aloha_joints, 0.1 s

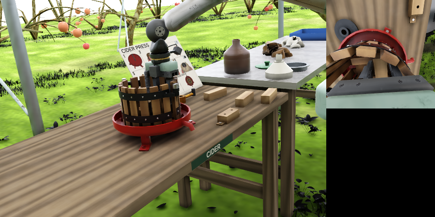R joints 6 66 54 76 126 -65 -35, 614 254 129, -1 1 -100, -100 0 1, 47. Torso joints 559. Base. Camera -138 1097 445, 64 -71 -30, -76 -64 -10
[0.098, 1.150, 0.947, 1.334, 2.195, -1.134, -0.618, 0.42, 0.559, 0.000, 0.000, 0.000]

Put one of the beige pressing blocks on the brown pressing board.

[0.098, 1.150, 0.947, 1.334, 2.195, -1.133, -0.618, 0.42, 0.559, 0.000, 0.000, 0.000]
